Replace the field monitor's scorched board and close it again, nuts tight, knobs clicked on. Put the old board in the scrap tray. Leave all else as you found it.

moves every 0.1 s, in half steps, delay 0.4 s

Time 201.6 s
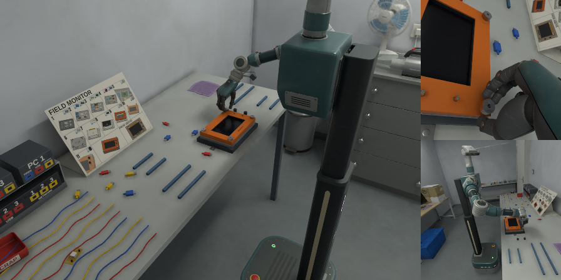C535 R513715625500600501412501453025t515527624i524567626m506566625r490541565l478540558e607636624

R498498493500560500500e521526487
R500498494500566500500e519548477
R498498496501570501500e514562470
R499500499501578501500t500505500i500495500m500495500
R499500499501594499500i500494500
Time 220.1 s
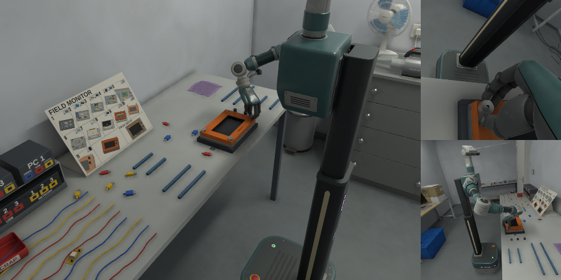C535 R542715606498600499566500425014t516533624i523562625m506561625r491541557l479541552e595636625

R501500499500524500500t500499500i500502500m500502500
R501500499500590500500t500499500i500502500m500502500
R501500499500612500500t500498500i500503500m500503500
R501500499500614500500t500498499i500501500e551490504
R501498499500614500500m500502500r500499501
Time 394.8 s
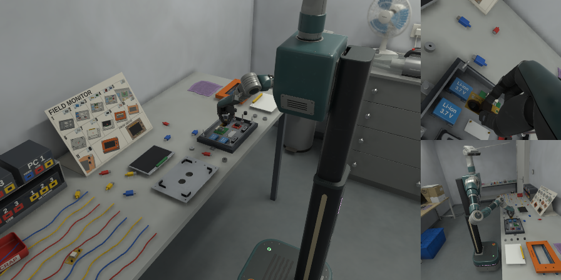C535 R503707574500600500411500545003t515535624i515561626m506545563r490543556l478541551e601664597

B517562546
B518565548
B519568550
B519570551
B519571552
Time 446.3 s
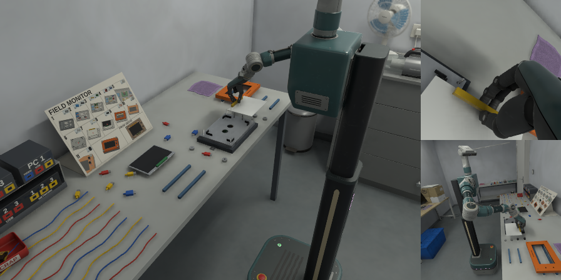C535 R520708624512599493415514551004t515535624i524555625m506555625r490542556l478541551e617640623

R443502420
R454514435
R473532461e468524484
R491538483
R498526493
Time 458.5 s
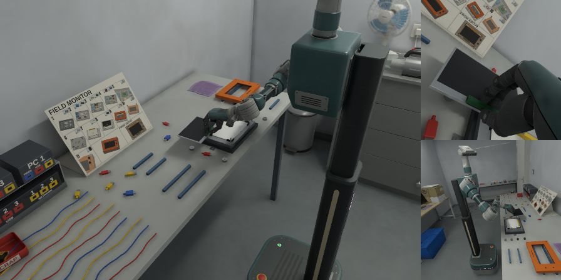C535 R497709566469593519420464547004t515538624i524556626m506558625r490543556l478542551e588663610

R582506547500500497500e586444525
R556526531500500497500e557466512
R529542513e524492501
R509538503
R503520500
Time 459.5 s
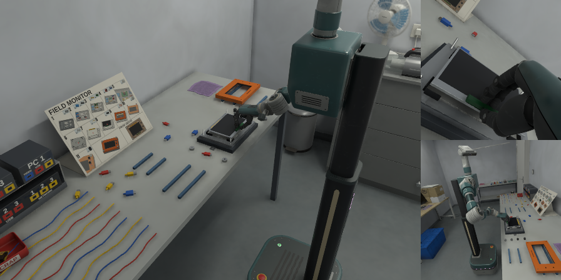C535 R526717584471594518419466548004t516537624i524556626m506557625r490543556l478542551e614649619

hold
hold
R498498496
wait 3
R501502499499500499500
R500504500496502499500
R500506500
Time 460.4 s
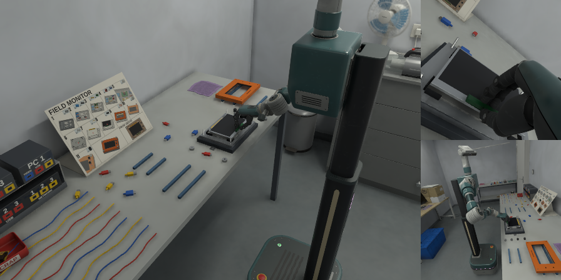C535 R526717584472594518419466548004t516537624i524556626m506557625r490543556l478542551e614650619

R500506497499502499500
R501504496
R500504497
R501506499
R501506499
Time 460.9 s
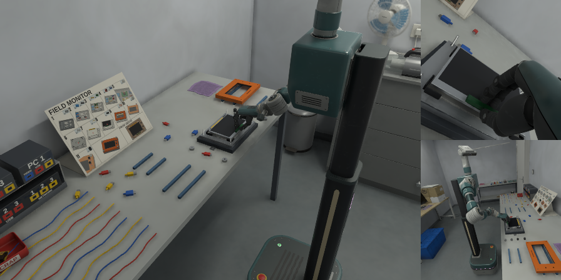C535 R526718584473595516419469550004t516537624i524556626m506557625r490543556l478542551e614650619

Rt502519493
hold
hold
R500498497
R500494497
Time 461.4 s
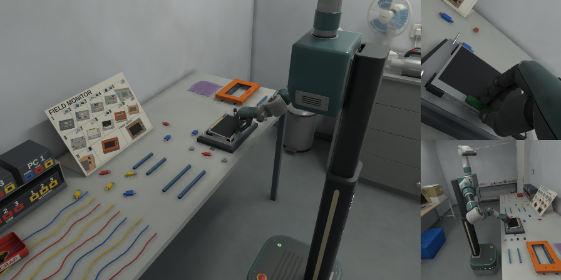C535 R526719584473595516420468550004t515536624i524556626m506556624r490543556l478542551e614650619

R500490497
R500490497
R500490497
R501490499
R501492499
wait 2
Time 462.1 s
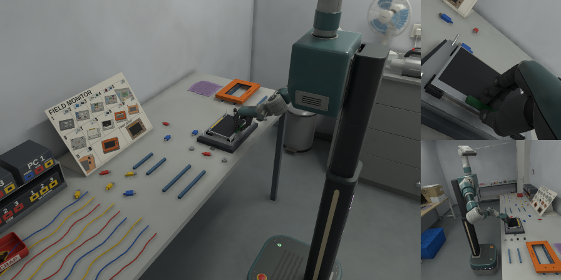C535 R526718584473595516419469550004t515537624i524555626m506556625r490543556l478542551e614650619

hold
R500500497499498499500
R500502497496498496500
R499504499496500496500
R499504499497500497500
R500504497
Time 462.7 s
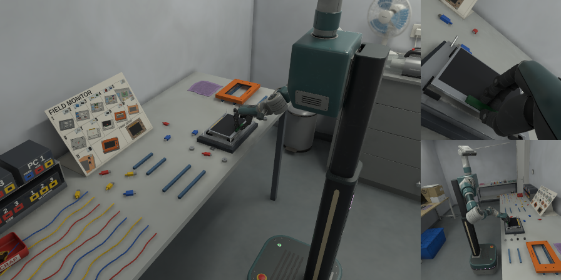C535 R526717584473595516419469550004t515537624i524555626m506556625r490543556l478542551e614649619

R503504497
R501506496
R500506497
hold
hold
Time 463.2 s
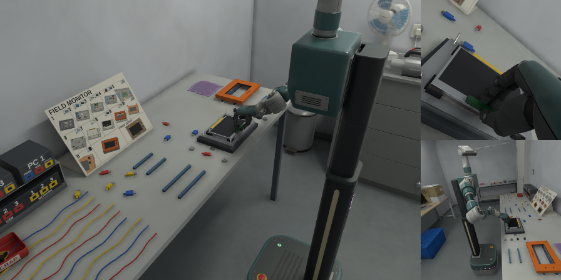C535 R526718584476596513418473550004t515537624i524555626m506556624r490543556l478542551e614649620

hold
R503500497
R501502499
R501502499
hold
hold
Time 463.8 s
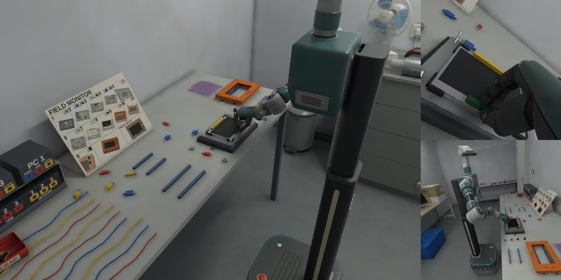C535 R526720584476596513418473550004t515537624i524555626m506556624r490543556l478542551e613649619

Rt501510497i499494498m500496498
Rt500500501i500499500m500499500
Rt500499500i500501500m500501500
Rt500499500i500502500m500502500
Rt500498499i500502499m500502499
Rt500497500i500503500m500503500
Rt500494500i499506500m500505501r500498503l500499501
Rm500504501r500497504l501498505
Rt500498500r500498506l500499504
Rl500499503
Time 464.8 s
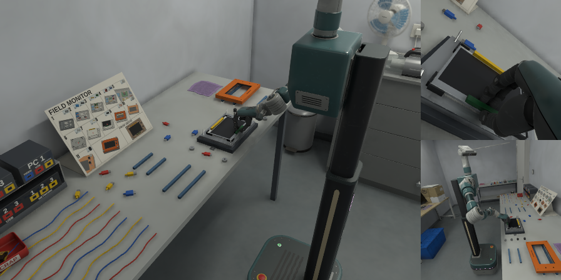C535 R526720584476596513418473550010t515533624i524559626m506560624r490543556l478542551e614649619

Rl500500502
Ri500499499r500500502
Rr500500502l501500502
R500500497r500500502
Rr500500502l500500502
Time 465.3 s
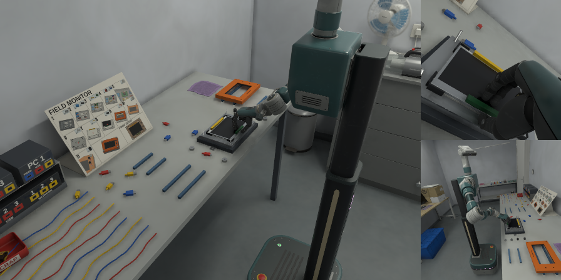C535 R526720584476596513418473550018t515530624i523564626m506563625r490540563l478540556e614650619

Rr500500502
R500494497t500496500i500504500m500503500l500500501
R500468497t500489500i500510500m500509500
R502442504500500497500t500487500i500513500m500512500
R507438534498500496500t500491500
R512452566497500494500e538422527
R516472589496500493500t500499500
R519488597496500493500
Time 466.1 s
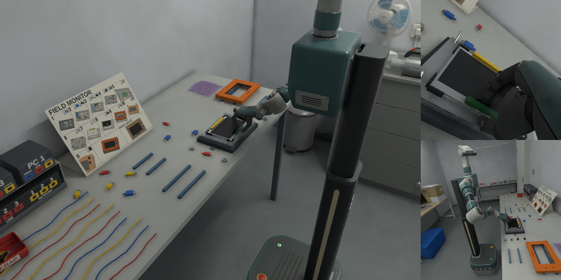C535 R526716584476596513418473550031t515523624i523570625m506569625r490540566l478539559e615647621

R521498601498500493500
R519498603497500494500
R519498603497500494500
R519498603497500494500
R521498601500500494500
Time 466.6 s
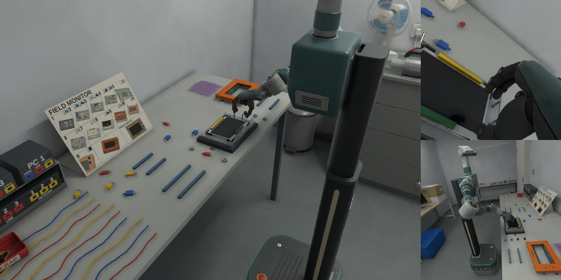C535 R530707605482598510417479551044t515517624i523577625m506576625r490540566l478539559e626628625

R521498601500500494500
R519498603497500494500
R519498603497500494500
R521498601497500494500
R519498600498500493500
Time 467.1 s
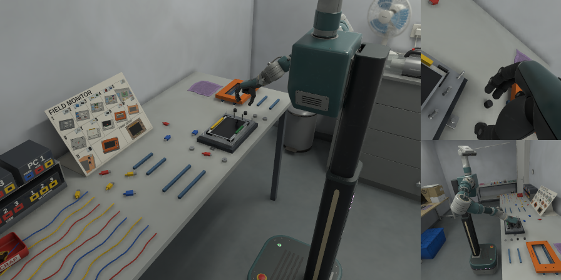C535 R536707635487599507415485551044t515517624i523577625m506576625r490540566l478539559e633619624

R519498597498500493500
R517500593497500494500
R517502590498500496500
R517504590500500494500
R514522573498500493500
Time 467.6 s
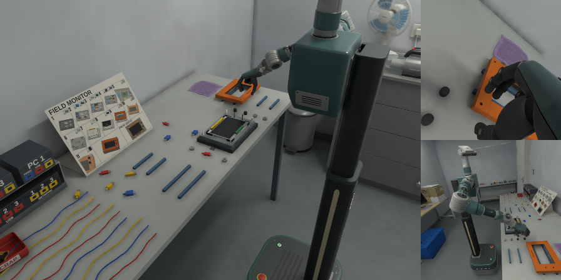C535 R540707660492600504415491552044t515517624i523577625m506576625r490540566l478539559e631617625

R510548551497498494500
R505552527498498496500
R503534511500500497500
R503512503
R503502497
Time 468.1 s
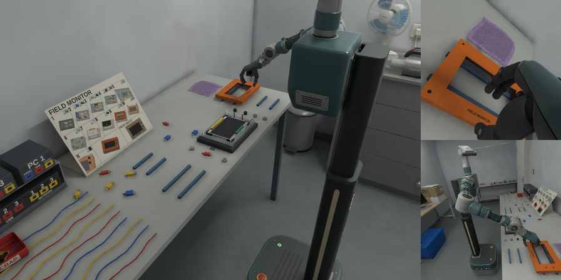C535 R544712684497600501414497551044t515517624i523577625m506576625r490540566l478539559e622623627

hold
hold
hold
hold
hold
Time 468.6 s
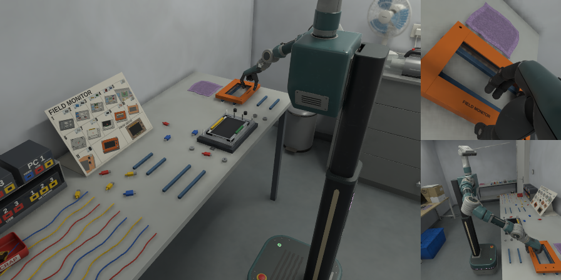C535 R545717686498600500414498551044t515517624i523577625m506576625r490540566l478539559e619627627

R500494494
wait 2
R498500496
R498510496500498500500
R501520496
R501522496501498499500
R501516496
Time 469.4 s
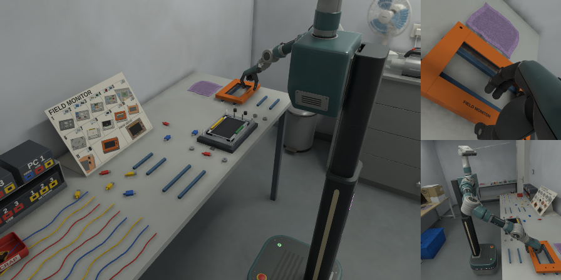C535 R545717686498600500414498551044t515517624i523577625m506576625r490540566l478539559e619626627

R501512496
R501512496
R500506497500500500500
hold
hold
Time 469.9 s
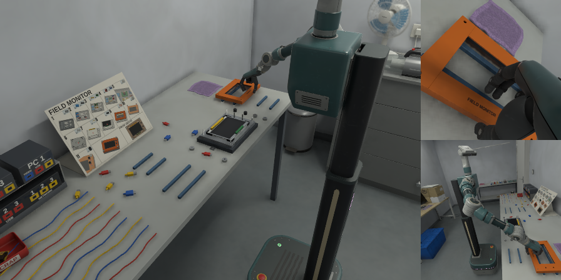C535 R545722686499600501414499550044t515517624i523577625m506576625r490540566l478539559e617630627

Rt500503500i500498500m500497500
Rt500505500i500496500m500495500
Rt500505500m500495500
Rt500504500i500496500m500495500
Rt500504500i500496500m500495500
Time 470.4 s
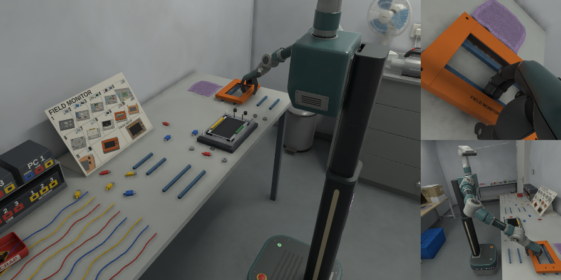C535 R545724686499600500414499550041t515518624i523576625m506574625r490540566l478539559e616631627

Rt500504500m500495500
R500498494t500504500i500497501m501500500
Rt500499500i500497500
Ri500496500
Rt501507498i500497499m500495498
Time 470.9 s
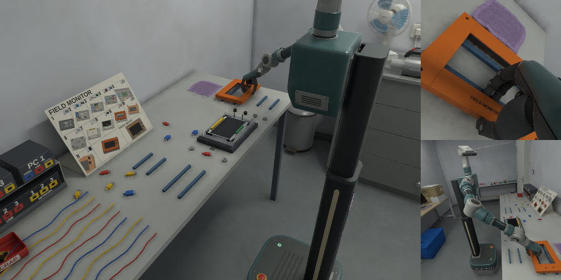C535 R545723686499600500414499550030t515524624i523570625m506569626r490540566l478539559e616631627

Rt502519495i499493498m499490497r500500497l501500498
Rt503529491i499489497m499487495
Rt503529490i499487496m499486495r500500497l501500497
Rt503528491r500500497
Rr500500497l501500498
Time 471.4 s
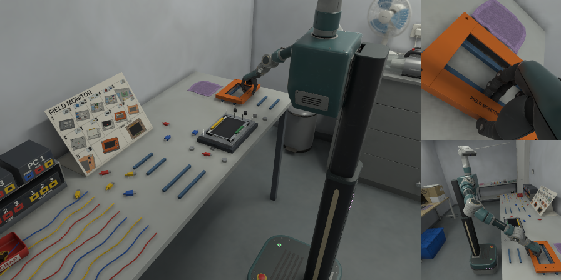C535 R545724686499600500414499550027t515525624i523568625m507568625r490540565l479539559e616631627

Rr500500497l500500498
Rr500500497l500500498
R500490497
R500460497r500501497l500501498
R500428492
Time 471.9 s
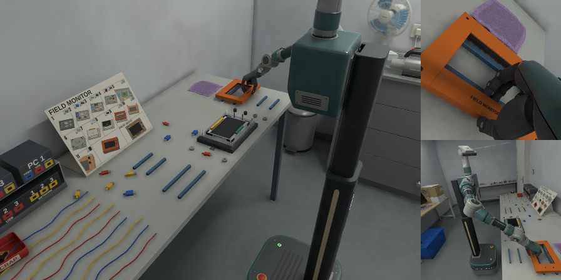C535 R545724686499600500414499550026t515526624i524567625m506567625r490540561l479540555e616631627

R498412476501500501500
R493418455r500501499l500501499
R489442430
R484468411
R482486402500500503500r499501499l500501499
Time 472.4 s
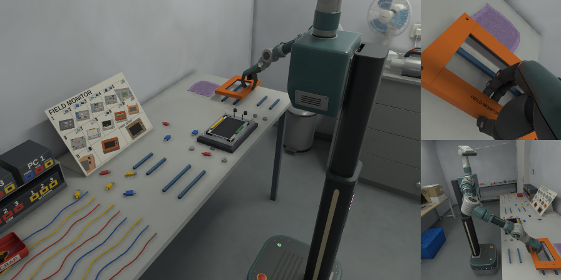C535 R545710684499600501413499550026t515526624i524568625m506568625r490541557l478541552e622623627

R484494400
R485498399
R482498399
R481498400
R484500400
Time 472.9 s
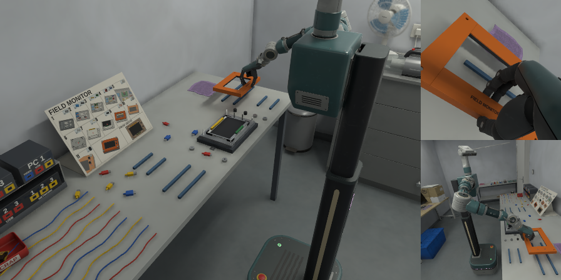C535 R541704661498600501414498550026t515526624i524568625m506568625r490542556l478542551e631616625

R484498400500502503500e494500503
R484498400
R482498402
R484500400
R485498401
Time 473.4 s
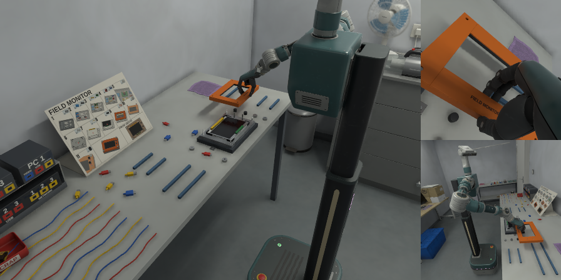C535 R536704635497600502414497551026t515526624i524568625m506568625r490542556l478542551e632617625

R485498401501500501500
R485500401
R484500400
R482498402
R482500404e443546499
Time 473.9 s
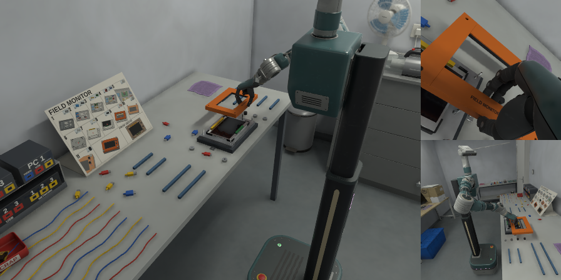C535 R532704609497600502414496551026t515526624i524568625m506568625r490542556l478542551e626623626

R486516421501500501500e449546496
R491532442e461544491
R499538469e481532491
R501534487e494518495
R501524499
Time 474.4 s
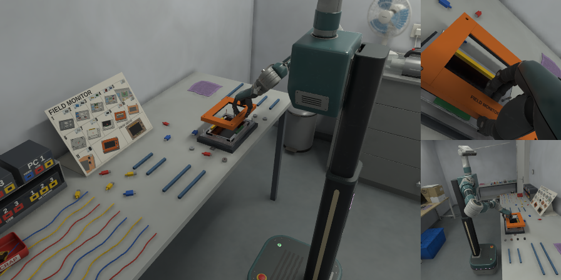C535 R528707586497600503414496551026t515526624i524568625m506568625r490542556l478542551e612635626

R500512497
hold
hold
hold
hold
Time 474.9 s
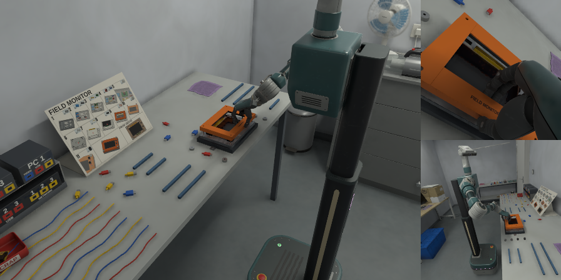C535 R528714584497600503414496551026t515526624i524568625m506568625r490542556l478542551e609641624

hold
R500500500
R501500501
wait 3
R498502496
R498504496501500499500
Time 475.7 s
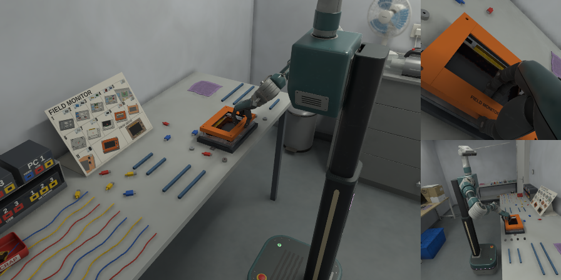C535 R528714585497600503414496551026t515526624i524568625m506568625r490542556l478542551e609641624

R500506497501500496500
R500504497
R500504497
R500504497
R501506499
R501504499
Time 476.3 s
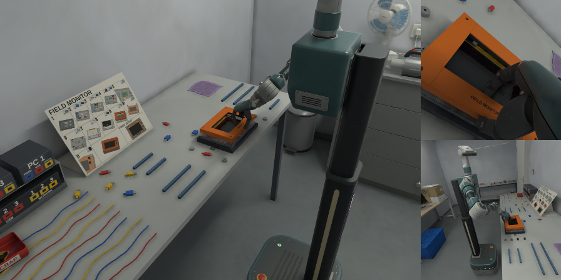C535 R528715584499600503414498551026t515526624i524568625m506568625r490542556l478542551e608642624

R500502497
hold
hold
hold
R501504499
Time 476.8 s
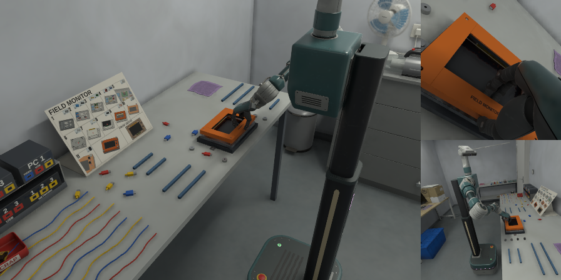C535 R528717585499600503414498551026t515526624i524568625m506568625r490542556l478542551e608642624

R501510499
R501510496t502527491i497487496m500485494r500501500
R500506497
R500502497
hold
hold
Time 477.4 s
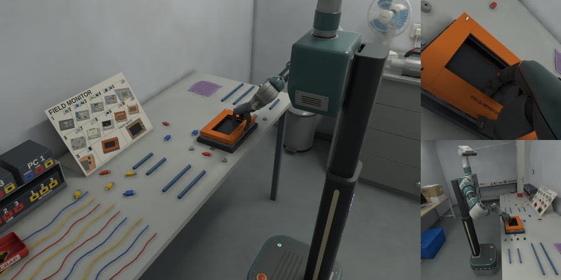C535 R528719585499600503414498551026t515526624i523568625m507568625r490542556l478542551e607643623

hold
R501500499t501514496i500493498m499493497
Rt499500500i500499500m500499500
Rt500499500i500501500m500501500
R500500497t500499500i499502500m500502500
Rt500499500i500503500m500503500
Rt500498500i500503500m500503500
Rt500494500i501508500m500507500r500499504l501498503
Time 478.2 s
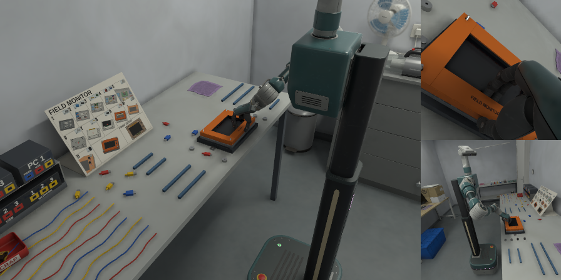C535 R528719585499600503414497551030t515524624i523569625m507569625r490543556l478542551e607643623

Ri501508500m499507500l500499503
Rt500497500i501508500m499506500r500498506l500499503
Ri501502500r500500504l501497504
Ri500499500r500501503l501498504
Ri500496500r500500502
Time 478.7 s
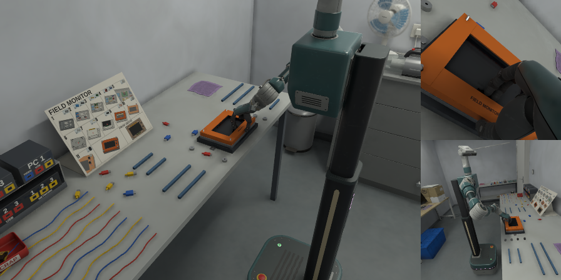C535 R528719585499600503414497551042t514519624i523576625m507575625r490542559l478541553e607643623

Rm499500500r500500502l500500502
Rm500498500
Ri500498500r500499501l500500502
R500484497500498500500t501505500i500495500m500495500r500499501
R498454496500490500500m500495500r500499501
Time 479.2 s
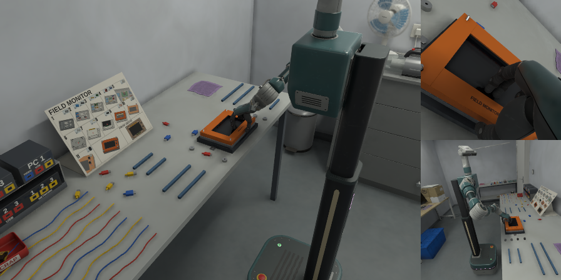C535 R528719585499600503414497551044t514518624i524576625m506578625r490542565l478539558e607643623

R474446487500478500500i500496500m500495500
R438464472500466500500t500503500i500499500m500498500e456484509
R410484462499458499500t501512497i500494499m500495498r500500498l501501498
R399494458499456499500t500504499i500499500m500498499r500499500l501500500
R401498460500458500500t500497501i500501501m500500501r500500501
R404498460500460500500i500503501l500500501
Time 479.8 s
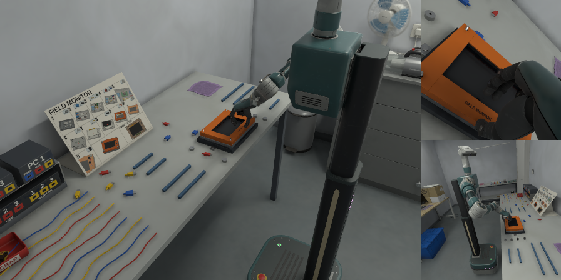C535 R522711582498600503408497538033t515523624i524571625m506571625r490540566l478539560e604640625

R405498458500460500500e412490486
R404498457500460500500e407484482
R404506460500456500500e407482476
R408520461499452499500e407478471
R427538467497452500500e414480466
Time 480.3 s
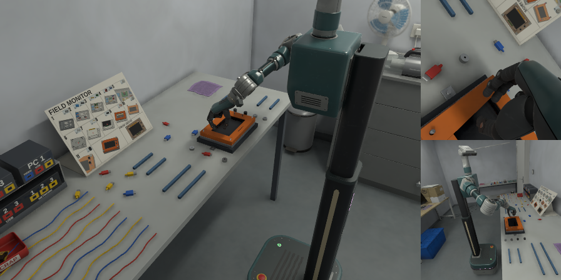C535 R498710572499600502400499504031t515524625i524570626m506570626r490540566l479539560e581640623

R453560478499454501500
R474562490500464503500
R488540495501480501500
R497518497500492500500
hold
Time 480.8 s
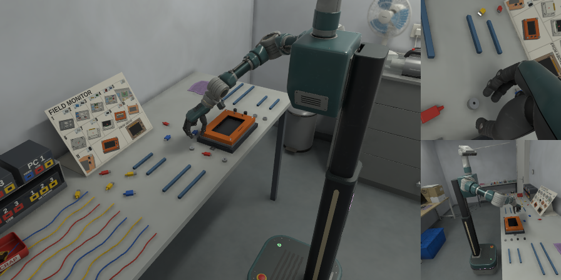C535 R475716562500600500407500463031t515524625i524571626m506570626r490540566l479539560e558635614

hold
hold
hold
hold
R504500496
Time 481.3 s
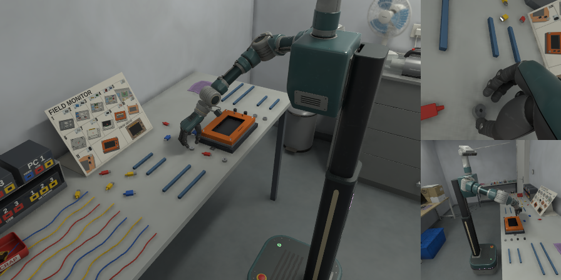C535 R472723562499600500413499451031t515524625i524571626m506570626r490540566l479539560e554635612

hold
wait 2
R500510497
R499518499
R500518497
R500514497
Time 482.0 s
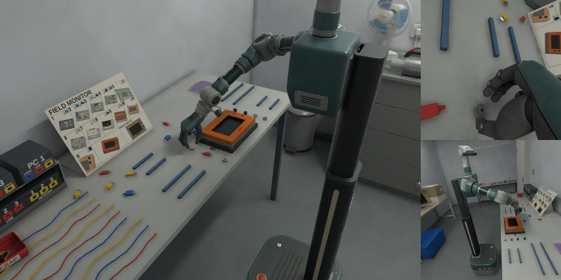C535 R472724562499600500413499451031t515524625i524571626m506570626r490540566l479539560e554635612

R503512497
R503510497
R500506497
hold
hold
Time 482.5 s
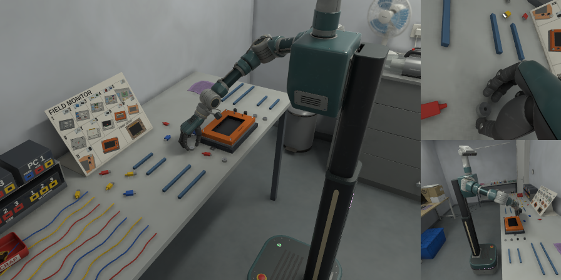C535 R472728562499600500413499451031t515524625i524571626m506570626r490540566l479539560e553638610

Rt500505500i500496500m500497500
Rt500508500i500494500m500494500
Ri500494500
Rt500507500i500494500m500494500
Rt500507500i500494500m500494500
